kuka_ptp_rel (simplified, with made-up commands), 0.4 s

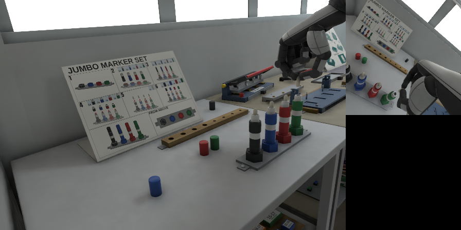R joints 13 -19 120 5 54 -46, 510 -31 1014, 0 0 -100, 99 17 0, 0, tips 24 53 154, 26 77 157, 9 64 89, -14 60 79, -31 60 72. Torso joints 376. Base. Camera 60 553 1167, 87 -37 -32, -42 -90 -10

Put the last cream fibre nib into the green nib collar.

PTP_REL {A1 0.21, A2 -0.18, A3 3.57, A4 2.64, A5 -3.36, A6 -0.91}
